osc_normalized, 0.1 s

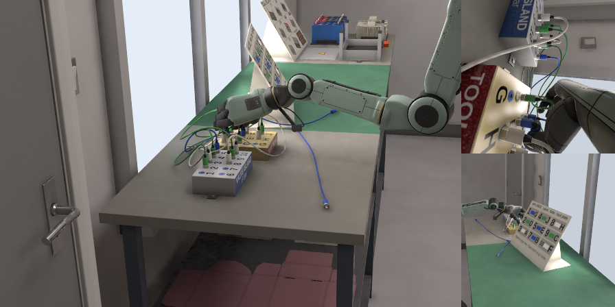R 731 -132 71, 63 -54 -56, 70 70 11, 9, tips 24 36 129, 23 76 131, 8 52 89, -13 49 79. Base. Camera 274 1637 673, 23 -91 -35, -97 -23 -4

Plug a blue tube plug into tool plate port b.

[-0.028, 0.004, 0.092, 0.009, 0.010, -0.027, 0.83, 0.000, 0.000, 0.000, 0.000, 0.000, 0.000, 0.000, 0.000, 0.000, 0.000, 0.000, 0.000, 0.000, 0.000, 0.000]
